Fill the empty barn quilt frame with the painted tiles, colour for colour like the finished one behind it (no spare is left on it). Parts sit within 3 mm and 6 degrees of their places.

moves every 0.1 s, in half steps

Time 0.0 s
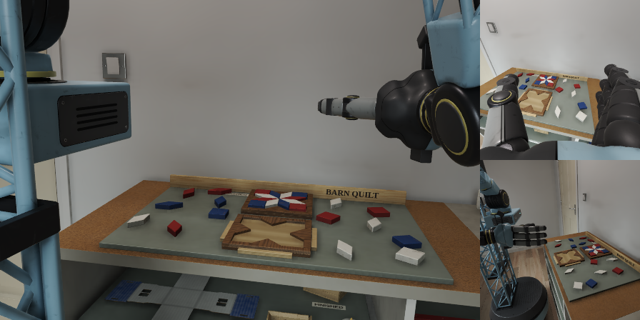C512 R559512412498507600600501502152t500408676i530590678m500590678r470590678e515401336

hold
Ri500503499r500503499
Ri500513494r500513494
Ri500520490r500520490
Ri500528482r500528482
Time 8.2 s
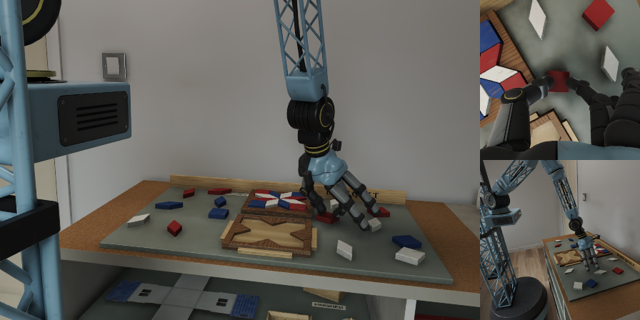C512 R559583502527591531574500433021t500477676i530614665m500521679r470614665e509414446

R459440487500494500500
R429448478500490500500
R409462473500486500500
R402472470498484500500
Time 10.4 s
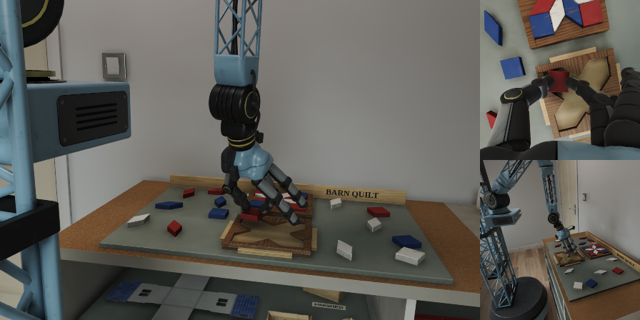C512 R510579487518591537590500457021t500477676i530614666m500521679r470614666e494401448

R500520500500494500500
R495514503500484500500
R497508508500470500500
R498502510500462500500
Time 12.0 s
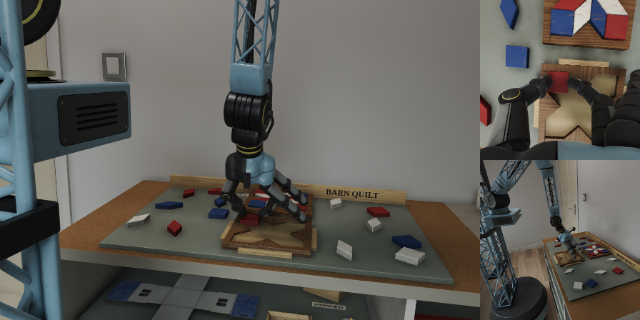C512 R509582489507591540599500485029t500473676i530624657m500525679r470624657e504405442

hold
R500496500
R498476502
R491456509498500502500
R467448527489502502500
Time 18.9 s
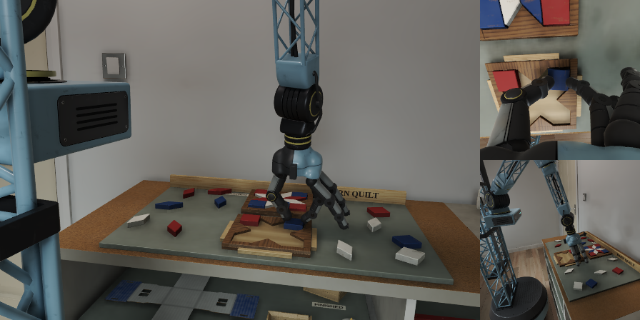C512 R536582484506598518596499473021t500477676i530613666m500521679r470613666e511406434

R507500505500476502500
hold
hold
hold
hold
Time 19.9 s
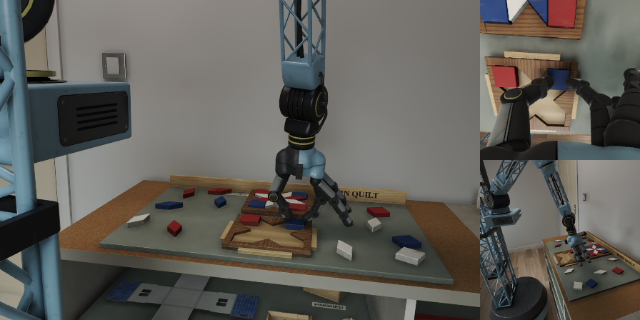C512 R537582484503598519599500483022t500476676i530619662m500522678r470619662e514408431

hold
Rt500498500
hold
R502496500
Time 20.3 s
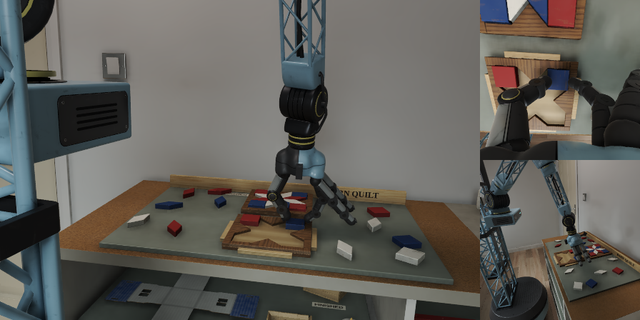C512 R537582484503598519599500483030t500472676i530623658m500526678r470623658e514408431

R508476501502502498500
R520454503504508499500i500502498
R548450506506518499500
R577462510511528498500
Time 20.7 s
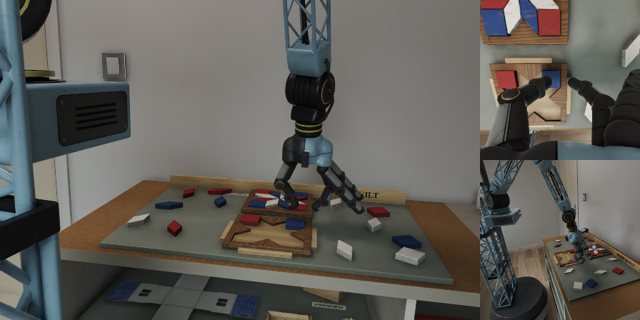C512 R543574485506597522597500475030t500472676i530623659m500526678r470623658e513403427

R595480511513534496500
R597488514513534494500
R595496513513534494500
R595502513513534492500
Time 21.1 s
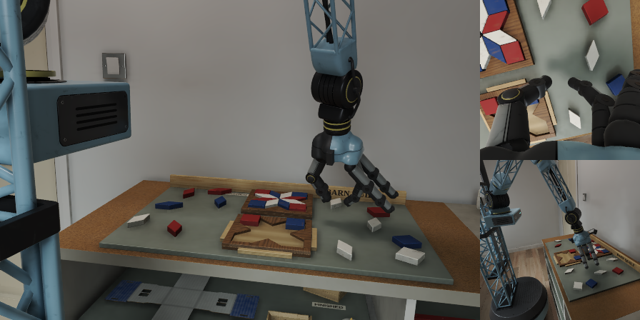C512 R563572489515595528588500452030t500472676i530623659m500526678r470623658e517406423

R597508512511536492500
R593514513511534492500
R583524513509530491500
R569534511508526491500
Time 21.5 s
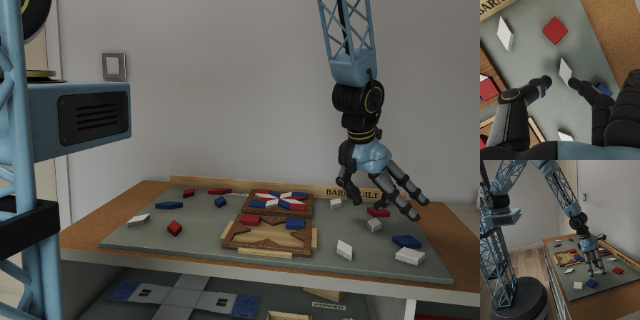C512 R582575491526592530575501434030t500472676i530623659m500526678r470623658e520413427

R541536507505516493500
R518534503503508494500
R506520501
R500510502
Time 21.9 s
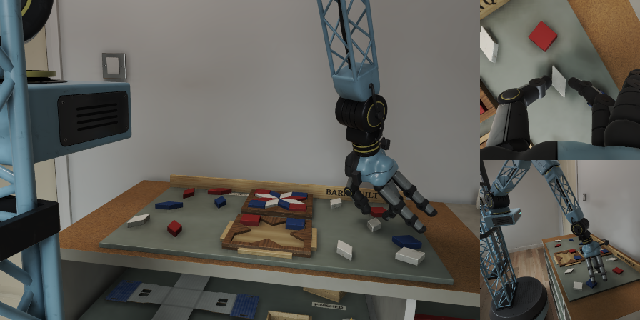C512 R587581492530590530571500429030t500472676i530623659m500526678r470623658e522419431

hold
hold
Rt500502500i500502498m500498500
Rt500506500m500494500
hold
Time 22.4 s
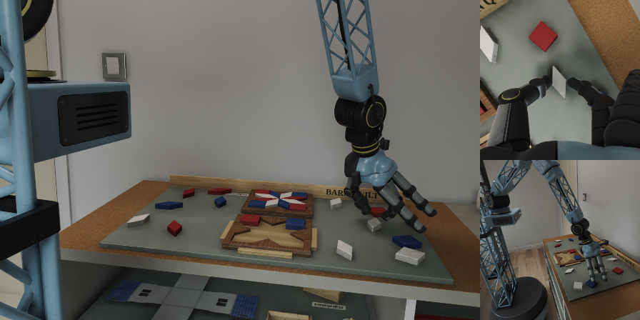C512 R586581492530590530571500429027t500474676i530622659m500524678r470623658e522419431

Rt500501500m500498500
Rt500505498i500501499m500492497r500500499
Rt500502500i500503497m500498500r500501498
Rt500504499i500502498m500495499r500501499
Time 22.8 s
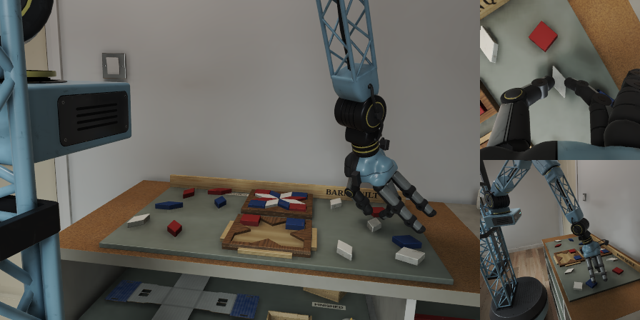C512 R586581492530590530571500429015t500478675i530621660m500517677r470621661e522419431

Rt500505499i500499500m500494498r500500499
Rt500500501i500505496m500501500r500505496
Rt500499501i500505496m500503501
Ri500503497r500505496
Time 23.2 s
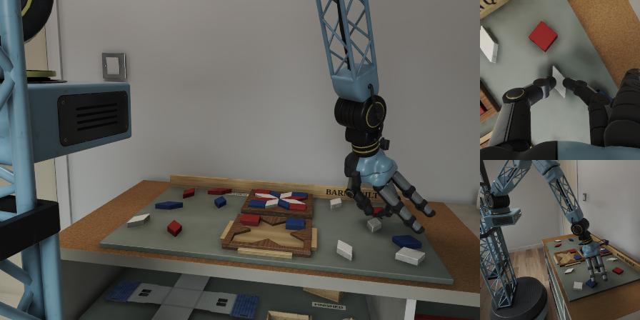C512 R586581492530590530571500429013t500480676i530621660m500516677r470621661e522419431

Ri500503497r500505496
R498508498t500499500i500502498
R498516498
R498518498
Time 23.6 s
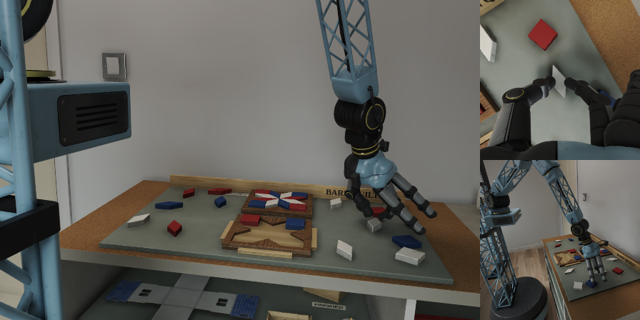C512 R586583492530590530571500429016t500479676i530624657m500518678r470623658e523420431

R500512500
R500506500
hold
hold
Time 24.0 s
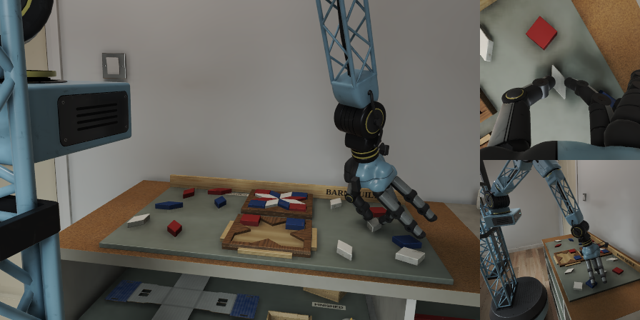C512 R586584492530590530571500429016t500479676i530625657m500518678r470623658e523422432

hold
Rt500504500m500497500
Rt500505500m500495500
Rt500505500
Rt500505500m500495500
Rt500505500m500501500
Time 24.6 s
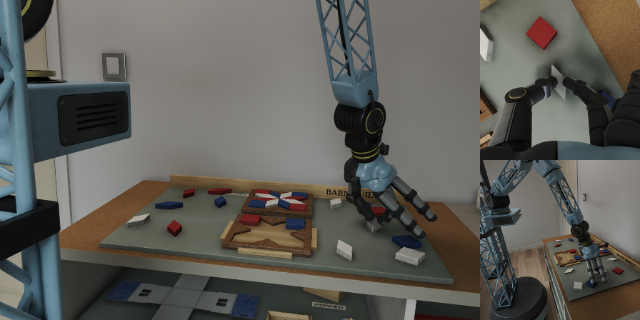C512 R586584492530590530571500429008t500483676i530625657m500515678r470623658e523422432

Rt500501499m500498499r500501499
Rt500502499i500496503m500495498r500499501
Ri500493506r500497502
Ri500493506r500497503
Ri500494505r500497502
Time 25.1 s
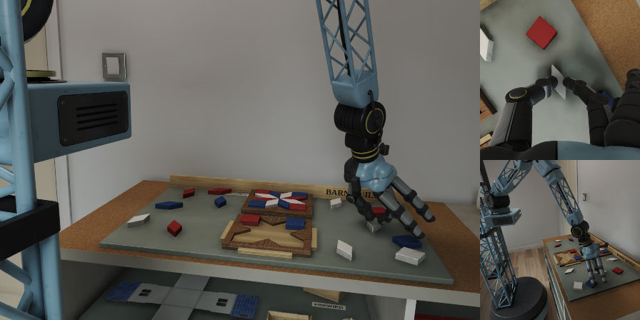C512 R586584492530590530571500429008t500484676i530620661m500515678r470621660e523422432

Ri500495504r500495504
Ri500496503
Rr500495504
R496488499
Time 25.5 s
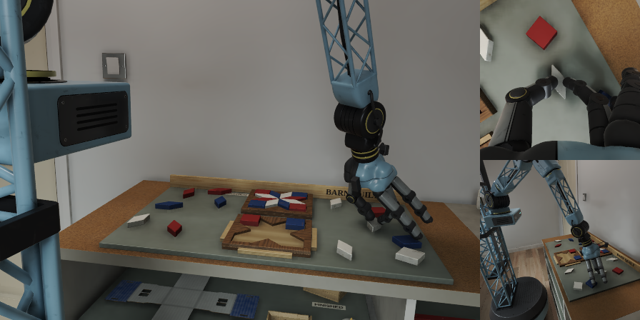C512 R586584492530590530571500429008t500484676i530614665m500515678r470616665e523422432

R492466499
R472448496500502500500
R443444491500506500500
R413456488500508500500
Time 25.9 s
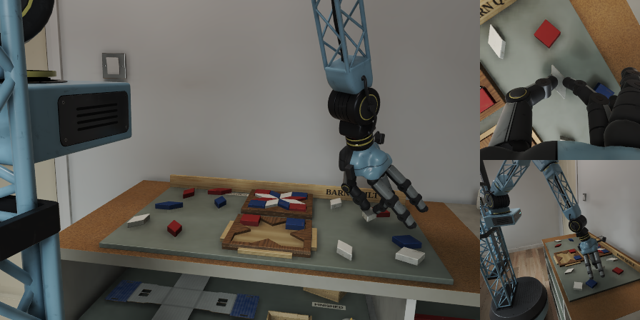C512 R581576490531590530570500428008t500484676i530614666m500515678r470614666e518413432

R401468488500508500500
R397480483498508502500
R395486483498508502500
R395492485498508500500e432464542
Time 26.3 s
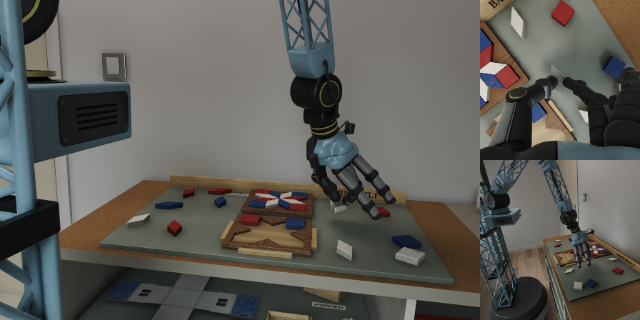C512 R560571487532590528565500424008t500484676i530614666m500515678r470614666e505402437

R395494485500508500500e434470544
R395500485500510502500e436476542
R395504483500510502500e443482539
R403512484498508500500e451494539
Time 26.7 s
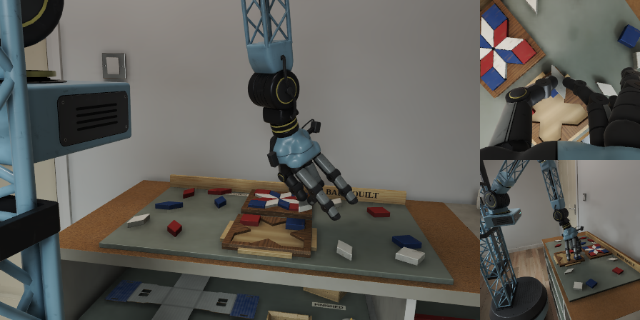C512 R538570484534590526560501420008t500484676i530614666m500515678r470614666e492397445

R417520487498506500500e463504539
R441530490
R468532495
R488526498
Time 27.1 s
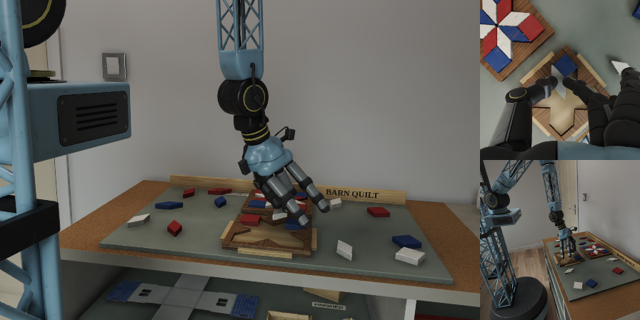C512 R526575481535590524558500418008t500484676i530614666m500515678r470614666e488399452

hold
hold
hold
R500500500500502500500
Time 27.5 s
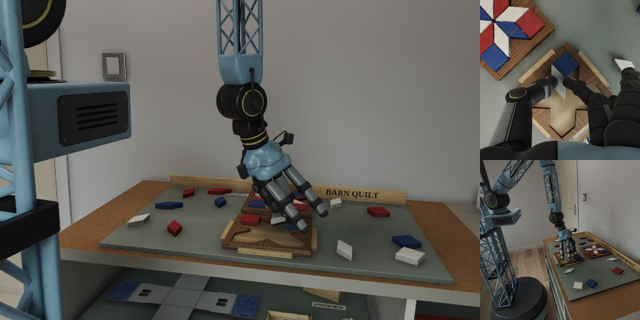C512 R525577481535591524558500418008t500484676i530614666m500515678r470614666e489400452

hold
hold
hold
hold
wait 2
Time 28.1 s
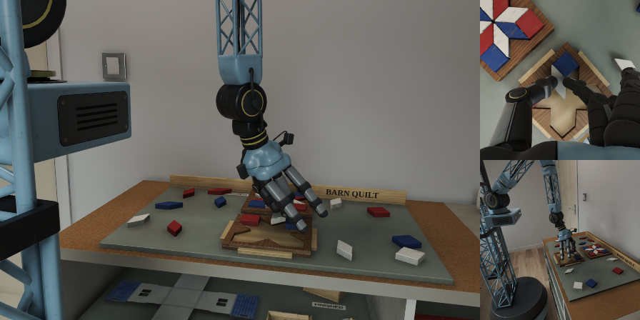C512 R525577481535591524557500418008t500484676i530614666m500515678r470614666e489400453

R500506498500498500500
R500512498500496500500
R500518498
R500520500
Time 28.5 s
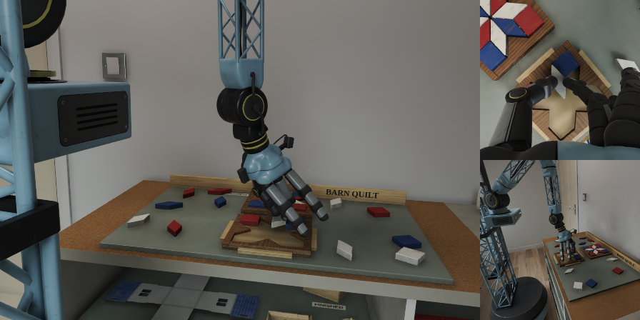C512 R525579481535591525559500419008t500484676i530614666m500515678r470614666e491402453

R500518500
R502512502
R502506500
R500502500
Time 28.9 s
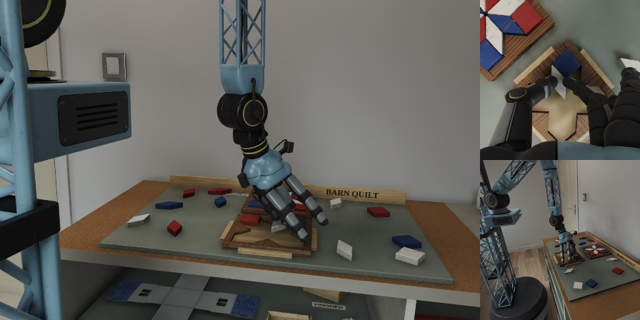C512 R526582481535591525559500419008t500484676i530614666m500515678r470614666e492405454

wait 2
Rt500502499m500496499r500501499
Rt500499499i500504496m500499499r500505496
Rt500496500i500509493m500503500r500510492
Rt500495500i500511491m500504500r500510492
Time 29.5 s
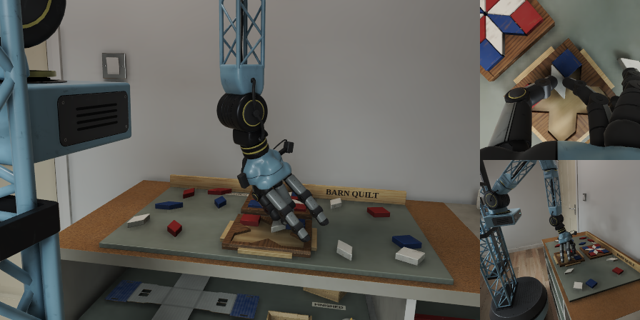C512 R525582481535591525559500419009t500483676i530617663m500515678r470618663e492405454

Rr500507494
Ri500503497
Rt500499500
Rr500502498
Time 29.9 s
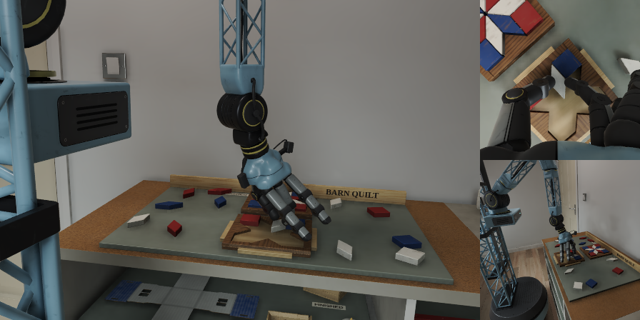C512 R525582481535591525559500419017t500479676i530624657m500519678r470622659e492405454

R493488503
R485466508
R462452520
R431456536500500502500
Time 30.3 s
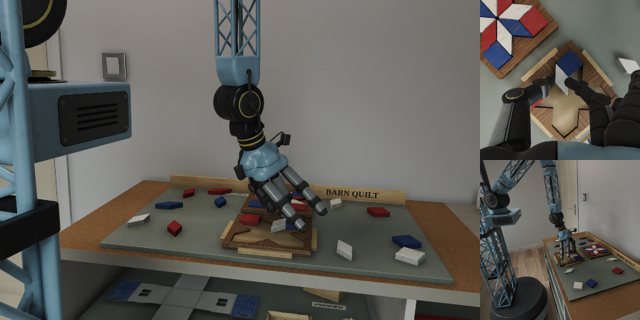C512 R522576483535590525559500419017t500479676i530625657m500519678r470622659e487400454

R407472548
R400482553e393482550
R398488552498502500500e388490553
R398494554498502502500e391494547
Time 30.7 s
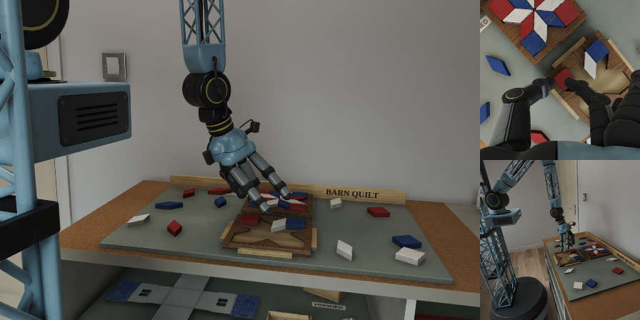C512 R502572493534591524558500419017t500479676i530625657m500519678r470622659e467395462

R400498555e394498542
R403500551e395502538
R401502549e402504531
R403504549498500502500e417506523
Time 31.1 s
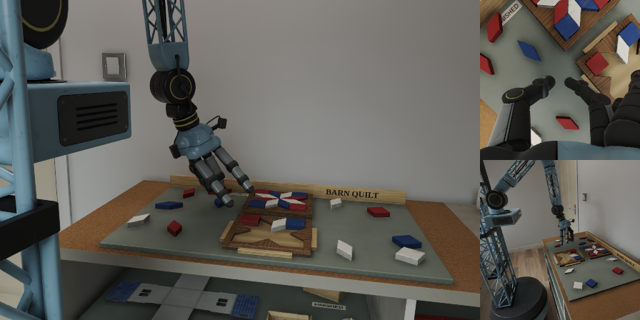C512 R482572503533591524558500418017t500479676i530625657m500519678r470622659e446395469

R405506551e426508520
R405510551e432512519
R407516548500500502500e429518523
R416522543e427524525
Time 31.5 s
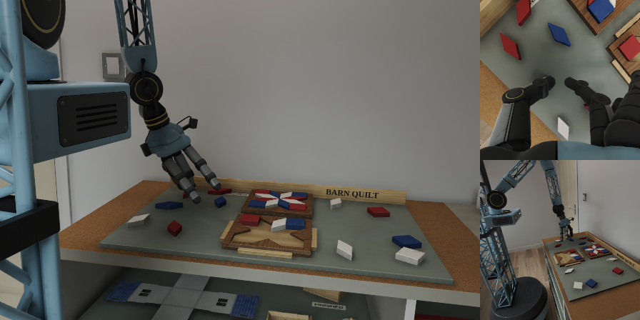C512 R462574513532592522558500418017t500479676i530625657m500519678r470622659e430398474

R431528536e437530524
R458534522e470532523
R482530511e499526520
Re510514512
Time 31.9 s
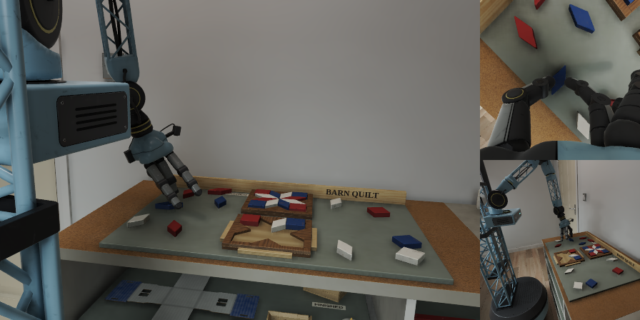C512 R452580518532592522557500418017t500479676i530625657m500519678r470622659e422404478

R500504500
R500500500
hold
hold
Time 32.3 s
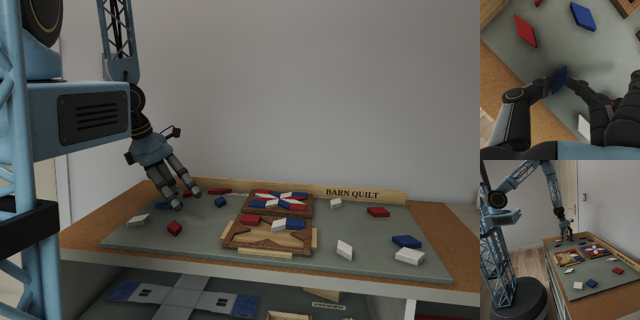C512 R452581518532592522558500418017t500479676i530625657m500519678r470622659e423405479

hold
hold
hold
R502510498500502500500
R502518498
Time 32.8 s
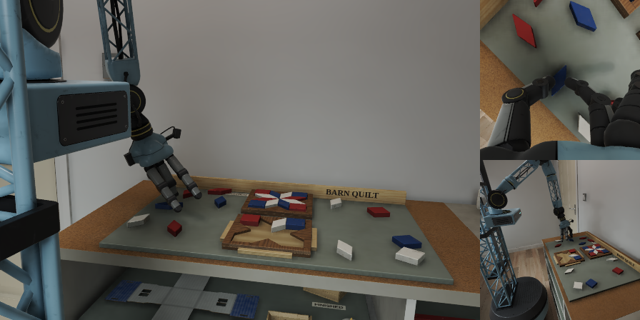C512 R453582518532592522557500418017t500479676i530625657m500519678r470622659e423405479

R502520500
R502514500
R500506500
R500502500
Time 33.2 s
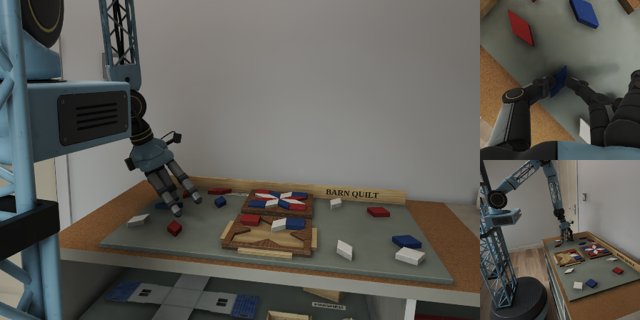C512 R453585518532592522557500418017t500479676i530625657m500519678r470622659e425408481

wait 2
Rt500504500m500496500
Rt500505500m500494500
Rt500505500
Rt500506500m500494500
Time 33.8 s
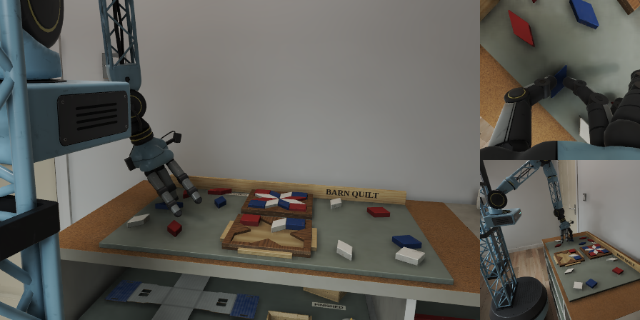C512 R453584518532592522557500418010t500482676i530625657m500515679r470622659e425407481

Rt500506499m500493499
Rt500506500m500498499
Rt500502499i500499501m500494498r500502498
Rt500503498i500496504m500493497r500499500
Ri500495505r500498501
Ri500493506r500498501
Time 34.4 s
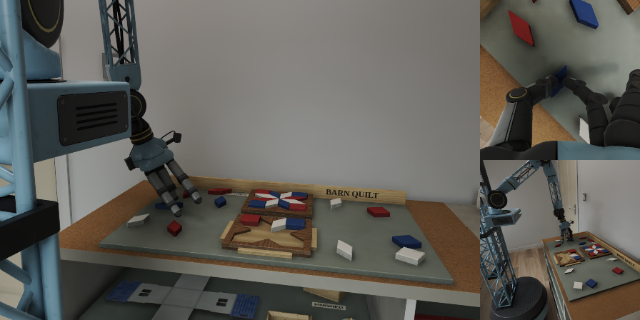C512 R453584518532592522557500418008t500484676i530622659m500515679r470618663e425407481

Ri500495504r500501499
Ri500498501r500503498
Ri500498502
R504490499500498500500i500496503r500503497
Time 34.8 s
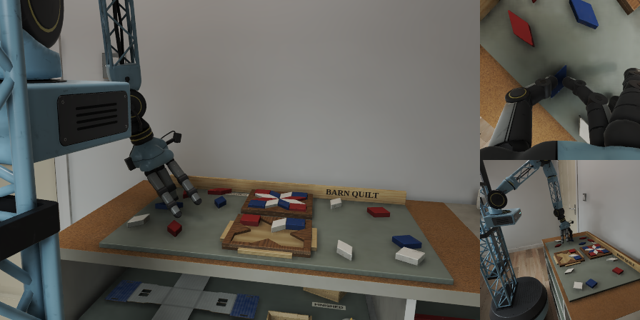C512 R453584518532592522557500418008t500484676i530617663m500515679r470616665e425407481

R509466493500494500500
R524450488500486500500i500501499
R538454478500476500500r500496503
R549468473500468502500
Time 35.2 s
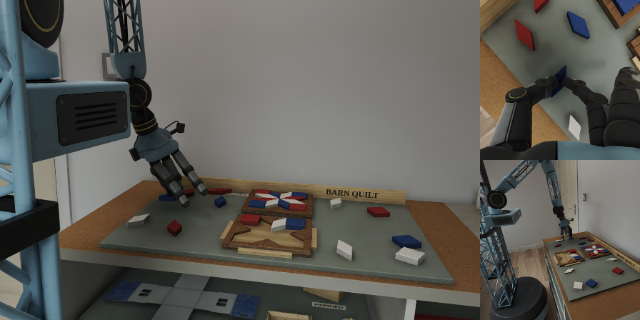C512 R457576516530592525565500424008t500483676i530613667m500515679r470617663e431400475

R551480472500466502500e599474463
R551484472500466502500e597480465
R549488471500466500500e601486462
R553488472500466500500e606488456
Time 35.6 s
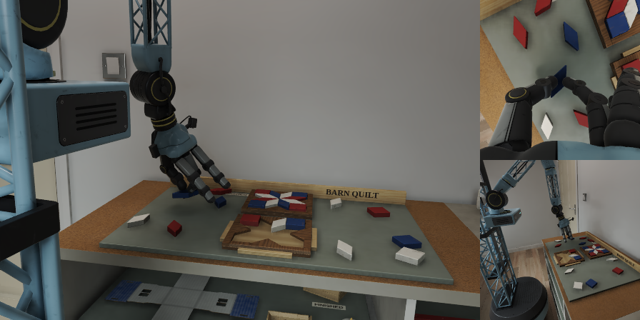C512 R467573510523592531581500442008t500483676i530615665m500515679r470613666e451395468

R555492470500464502500e607492452
R554492468500462502500e606494446
R556494468500464500500
R557494471502464500500
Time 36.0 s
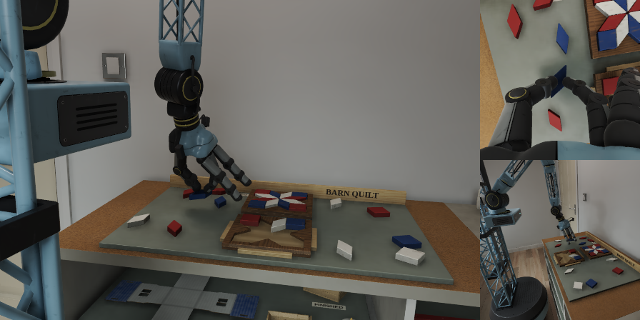C512 R478571504514592536593499464008t500483676i530615665m500515679r470613666e471394458

R553494472502464502500
R553496470500466502500
R553496470500466502500
R551498474500466502500
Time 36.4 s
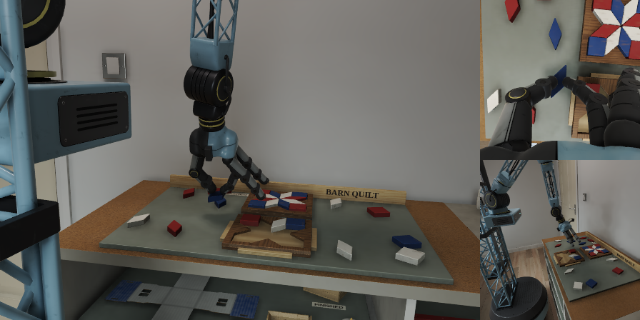C512 R489570499505592538599500489008t500483676i530615665m500515679r470613666e490394445

R551498474500466502500
R549500475500468500500
R549500475502468500500
R549500475502468502500
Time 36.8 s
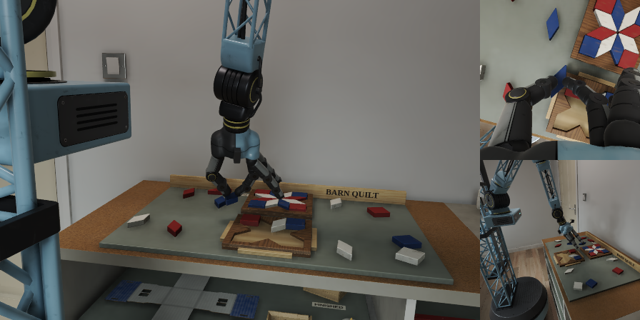C512 R498570494496592538599499513008t500483676i530615665m500515679r470613666e506397429

R551502472500468502500
R551504474500468502500
R551506474500466500500
R555508472502464502500e571552400
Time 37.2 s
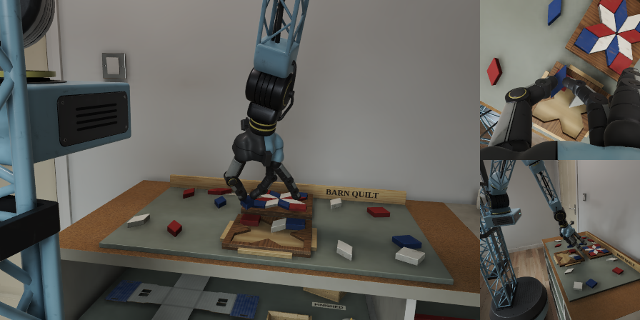C512 R507571489488592536595500533008t500483676i530615665m500515679r470613666e522405410

R551512472502466502500e563558409
R544518477502470502500e555560424
R531526483500478500500e540552456
R517530493500488500500e527540484
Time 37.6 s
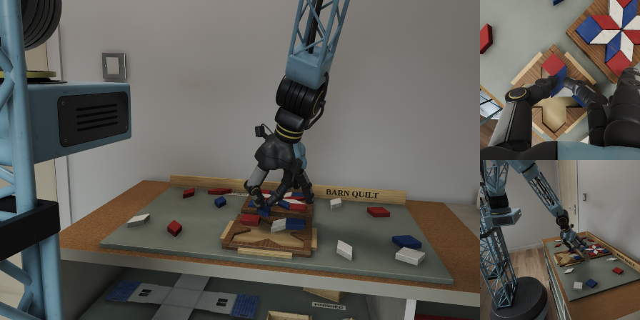C512 R518574483479592532584500555008t500483676i530615665m500515679r470613666e533416395

R504520499
hold
R500500500
R500500500
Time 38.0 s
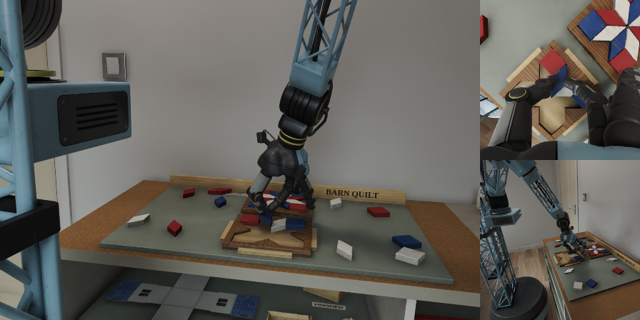C512 R519577483478592532583500556008t500483676i530615665m500515679r470613666e534418395

hold
hold
hold
hold
R502506502500496500500
